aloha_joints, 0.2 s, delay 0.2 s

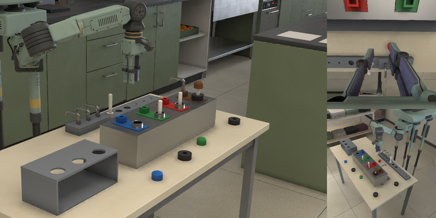R joints 43 111 -71 108 -64 100 72, 634 123 211, 1 0 -100, 0 -100 0, 32. Torso joints 597. Base. Camera 1782 -1434 753, -51 80 -32, 83 56 5
[0.746, 1.941, -1.233, 1.891, -1.114, 1.749, 1.250, 0.27, 0.597, 0.000, 0.000, 0.000]

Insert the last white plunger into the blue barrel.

[0.741, 1.966, -1.165, 2.127, -1.020, 1.675, 1.498, 0.27, 0.598, 0.000, 0.000, 0.000]
